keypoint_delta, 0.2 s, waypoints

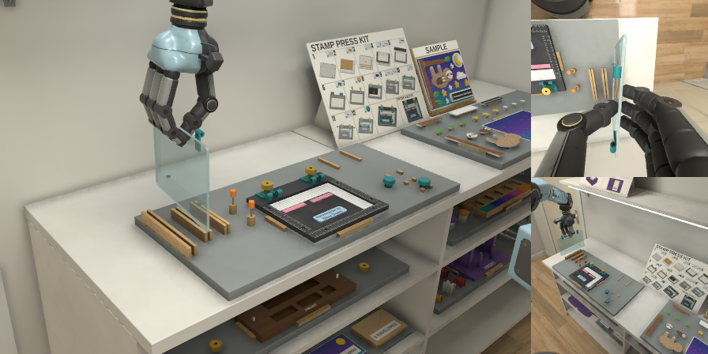R -141 350 928, -11 99 -7, -82 -13 -55, 0, tips 0 -13 175, 30 10 177, 0 9 178, -30 9 178. Base. Camera 1439, 1 43 90, 100 -3 0

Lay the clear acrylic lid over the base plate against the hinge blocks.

R594494509505501505490500518t500521489i500490496m500489495r500490496 B500500500
